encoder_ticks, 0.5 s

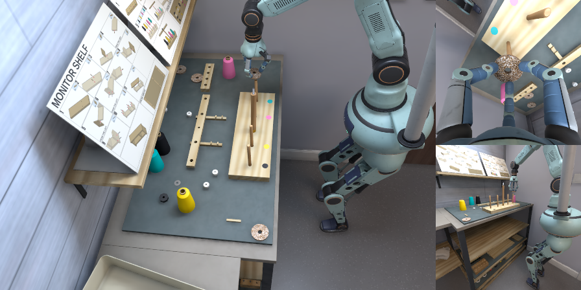R joints 8 15 100 1 58 -14, 462 -64 1058, 0 0 -100, 100 9 0, 41, tips 0 -29 146, 27 14 147, -22 15 146. Torso joints 283. Base. Camera 463 1076 2053, 9 -61 -79, -100 -6 -8
2139,2217,3186,2063,2706,1890,41,0,-29,146,27,14,147,-22,15,146,283,0,0,2048

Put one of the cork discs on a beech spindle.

2116,2219,3224,2060,2665,1913,26,0,-12,139,4,2,136,-3,2,136,283,0,0,2048
